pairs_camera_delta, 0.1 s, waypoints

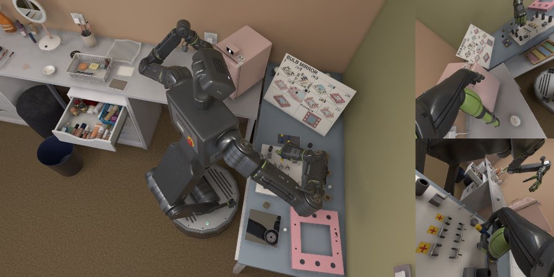R 388 90 1513, -10 18 98, -88 -47 -1, 2, tips 18 35 106, 19 58 108, 7 44 64, -10 43 57, -22 42 52. L -12 -390 1519, -1 50 87, -100 -8 4, 96, tips 15 12 123, 21 -106 124, 4 -106 125, -13 -107 122, -28 -104 102. Base. Camera 1441, 0 -49 -87

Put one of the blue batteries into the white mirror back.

R: position x=-29 y=+33 z=-4 rotation rx=+0.2 ry=-3.1 rz=-4.1 grip=-2 thumb thumb_x=+1 thumb_y=+5 thumb_z=-2 index index_x=+1 index_y=-6 index_z=-3 middle middle_x=+0 middle_y=+0 middle_z=-1 ring ring_x=+0 ring_y=+0 ring_z=+1 little little_x=+0 little_y=+0 little_z=-1 | L: position x=+0 y=+0 z=+0 rotation rx=-0.1 ry=+0.2 rz=-0.4 | base forward=+0 left=+0 turn_left=+0.0
